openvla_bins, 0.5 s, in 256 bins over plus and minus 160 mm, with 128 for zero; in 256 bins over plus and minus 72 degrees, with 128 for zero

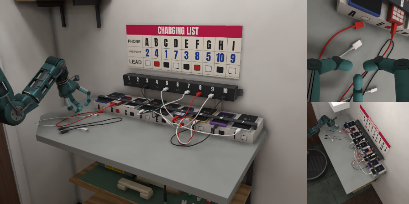R -321 28 1290, 52 78 35, 56 0 -83, 23, tips 0 -20 137, 17 10 136, -17 10 136. Base. Camera 491, -3 -94 -33

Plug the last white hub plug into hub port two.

155 139 154 128 128 127 45 128 128 128 128 128 128 128 128 128 128 128 128
